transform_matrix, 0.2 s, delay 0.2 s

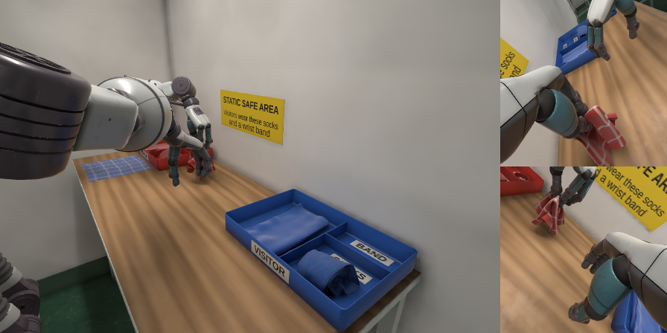R 588 -194 129, -1 0 -100, 97 26 -1, 79, tips 22 8 153, 30 107 154, 5 107 155. L 726 -2 150, 0 0 -100, -16 99 0, 0, tips 21 -45 154, 29 -62 155, 5 -59 153. Base. Camera 262 -967 477, 56 75 -36, 80 -59 1
right matrix: -0.256 0.966 -0.012 0.588 0.967 0.257 0.002 -0.194 0.005 -0.011 -1.000 0.129; gripper: 0.079; thumb: 0.022 0.008 0.153; index: 0.030 0.107 0.154; middle: 0.005 0.107 0.155
left matrix: -0.986 -0.164 -0.002 0.726 -0.164 0.986 0.001 -0.002 0.002 0.001 -1.000 0.150; gripper: 0.000; thumb: 0.021 -0.045 0.154; index: 0.029 -0.062 0.155; middle: 0.005 -0.059 0.153
base: 0.000 0.000 0.000

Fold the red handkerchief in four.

right matrix: -0.256 0.966 -0.013 0.588 0.967 0.256 0.001 -0.193 0.005 -0.012 -1.000 0.129; middle: 0.005 0.108 0.155
left matrix: -0.986 -0.165 -0.003 0.726 -0.165 0.986 0.001 -0.001 0.002 0.001 -1.000 0.150; thumb: 0.025 -0.079 0.140; index: 0.029 -0.039 0.145; middle: 0.007 -0.051 0.149
